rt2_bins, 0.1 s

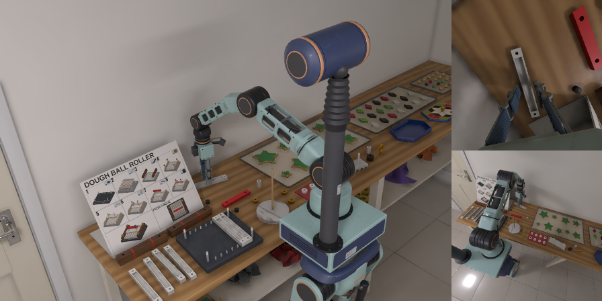R 670 51 41, 1 0 -100, -97 26 -1, 36. Base. Camera -760 989 1210, 69 -51 -52, -62 -78 -6

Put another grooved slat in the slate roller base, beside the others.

0 128 128 125 128 128 128 189 128 128 128
